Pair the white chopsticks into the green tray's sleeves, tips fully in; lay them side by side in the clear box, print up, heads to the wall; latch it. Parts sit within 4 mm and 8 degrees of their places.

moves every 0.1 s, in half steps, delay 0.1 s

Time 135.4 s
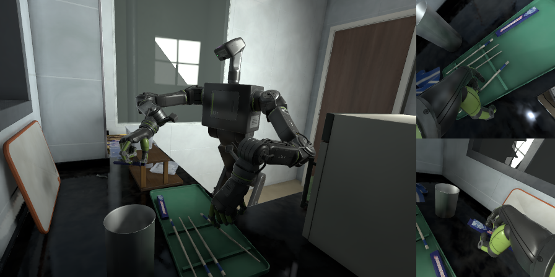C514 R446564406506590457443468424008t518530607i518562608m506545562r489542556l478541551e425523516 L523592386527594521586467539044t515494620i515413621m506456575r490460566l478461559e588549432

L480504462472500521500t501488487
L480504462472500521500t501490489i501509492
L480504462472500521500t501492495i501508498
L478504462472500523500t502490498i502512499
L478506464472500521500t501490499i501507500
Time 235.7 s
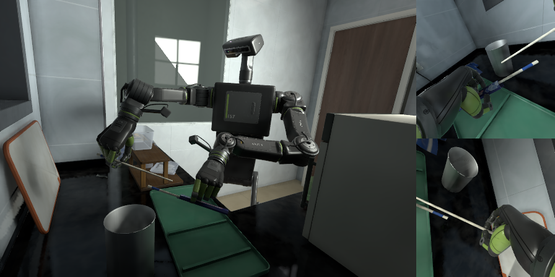C514 R441559392488596524467519408000t517537606i519552608m507544563r490542556l478541551e428510476 L496579384466591475510530595009t517470607i518438608m506455563r490457556l478458551e591549432

hold
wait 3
R504496502 L504498502
hold
hold
hold
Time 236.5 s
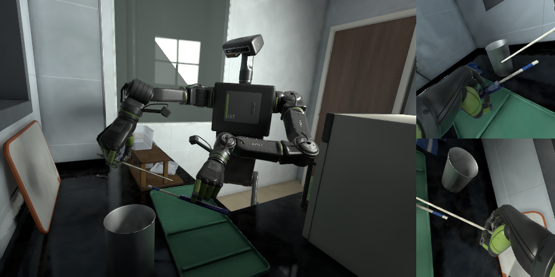C514 R441559392489596524467519408000t517537606i519552608m507544563r490542556l478541551e428510476 L496580384466591475510530595009t517470607i518438608m506455563r490457556l478458551e592549432

R514512515501502508500
R525526526502504516500
R524532520504502516500
R517528508503502510500
R508518503
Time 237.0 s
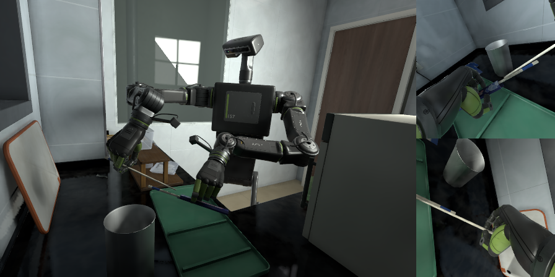C514 R444565395480594526463517409000t517537606i519552608m507544563r490542556l478541551e429512474 L496579384466591475510530595009t517470607i518438608m506455563r490457556l478458551e592549432

hold
R502498502
hold
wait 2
R510496501500500502500
R516496500498502504500
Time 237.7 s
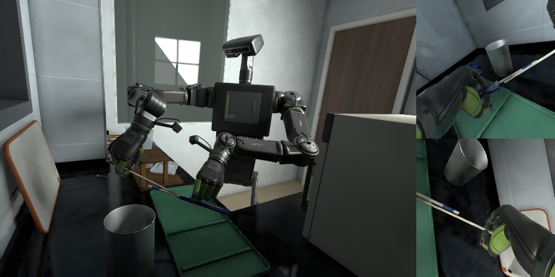C514 R445566395479594526463517409000t517537606i519552608m507544563r490542556l478541551e429512474 L496579384466591475510530595009t517470607i518438608m506455563r490457556l478458551e592549432

R520500498
R522504498500500502500
R526506497
R528506495
R532510495500498496500
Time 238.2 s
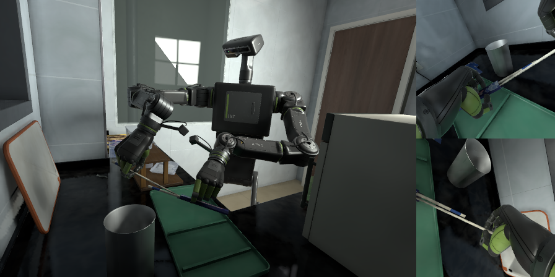C514 R450567394478594526462516409000t517537606i519552608m507544563r490542556l478541551e431513471 L496580384466591475510530595009t517470607i518438608m506455563r490457556l478458551e592549432

R535514492499498492500
R539514492499498492500e513504487
R543512491499498494500
R545512491
R543512491500500498500
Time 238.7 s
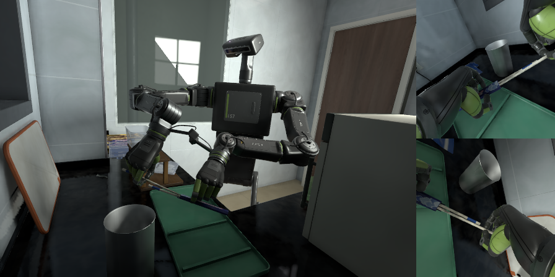C514 R460572392483595525464518408000t517537606i519552608m507544563r490542556l478541551e436515466 L496580384466591475510530595009t517470607i518438608m506455563r490457556l478458551e592549432

R530506495
R518502500498498498500
Lt503495498
hold
hold
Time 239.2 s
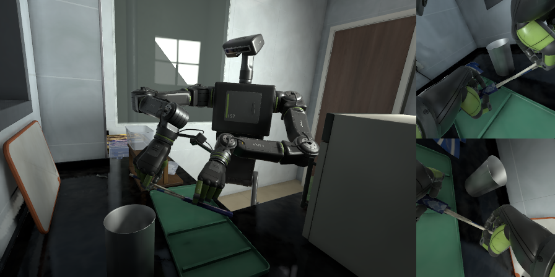C514 R464574391483595525464517408000t517537606i519553608m507544563r490542556l478541551e437516465 L497580383466591475509529595008t515469606i518437608m506455563r490457556l478458551e592549432

hold
Rt502504498i501496497r500501500
R508496501t500501499i500498499
Rt500499500i500501500r500499500
Rt500497501i500503500r500499500
Rt500495501i499505500
